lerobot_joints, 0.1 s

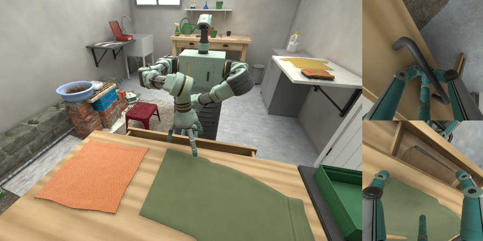R joints 96 2 -82 55 -123 115 106, 596 32 904, 0 14 -99, 1 99 14, 142, tips 0 -82 147, 71 41 147, -71 41 147. L joints 102 2 -128 125 -165 96 -72, 463 8 746, 65 0 -76, -76 0 -65, 2, tips 0 13 147, 5 5 143, -5 5 143. Torso joints 218. Base. Camera 1103 123 1358, -80 -19 -57, -24 97 1
{"right_j1.pos": 96.5, "right_j2.pos": 2.2, "right_j3.pos": -81.9, "right_j4.pos": 54.7, "right_j5.pos": -123.2, "right_j6.pos": 115.1, "right_j7.pos": 105.7, "right_grip.pos": 100, "right_thumb_x.pos": 0.0, "right_thumb_y.pos": -81.8, "right_thumb_z.pos": 146.7, "right_index_x.pos": 70.7, "right_index_y.pos": 40.8, "right_index_z.pos": 146.7, "right_middle_x.pos": -70.7, "right_middle_y.pos": 40.8, "right_middle_z.pos": 146.7, "left_j1.pos": 101.8, "left_j2.pos": 2.3, "left_j3.pos": -127.6, "left_j4.pos": 125.0, "left_j5.pos": -164.9, "left_j6.pos": 95.7, "left_j7.pos": -72.0, "left_grip.pos": 1, "left_thumb_x.pos": 0.0, "left_thumb_y.pos": 12.8, "left_thumb_z.pos": 146.8, "left_index_x.pos": 4.7, "left_index_y.pos": 5.2, "left_index_z.pos": 143.0, "left_middle_x.pos": -4.9, "left_middle_y.pos": 5.1, "left_middle_z.pos": 142.8, "t1.pos": 217.7, "forward.pos": 0.0, "left.pos": 0.0, "turn_left.pos": 0.0}

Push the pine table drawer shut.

{"right_j1.pos": 96.4, "right_j2.pos": 2.2, "right_j3.pos": -81.9, "right_j4.pos": 54.4, "right_j5.pos": -123.2, "right_j6.pos": 115.1, "right_j7.pos": 105.5, "right_grip.pos": 100, "right_thumb_x.pos": 0.0, "right_thumb_y.pos": -81.8, "right_thumb_z.pos": 146.7, "right_index_x.pos": 70.7, "right_index_y.pos": 40.8, "right_index_z.pos": 146.8, "right_middle_x.pos": -70.7, "right_middle_y.pos": 40.8, "right_middle_z.pos": 146.8, "left_j1.pos": 101.7, "left_j2.pos": 2.7, "left_j3.pos": -127.3, "left_j4.pos": 123.7, "left_j5.pos": -164.5, "left_j6.pos": 94.7, "left_j7.pos": -72.7, "left_grip.pos": 29, "left_thumb_x.pos": 0.0, "left_thumb_y.pos": -20.2, "left_thumb_z.pos": 124.6, "left_index_x.pos": -29.1, "left_index_y.pos": 16.9, "left_index_z.pos": 112.2, "left_middle_x.pos": 28.2, "left_middle_y.pos": 16.9, "left_middle_z.pos": 112.7, "t1.pos": 217.7, "forward.pos": 7.8, "left.pos": 0.0, "turn_left.pos": 0.0}
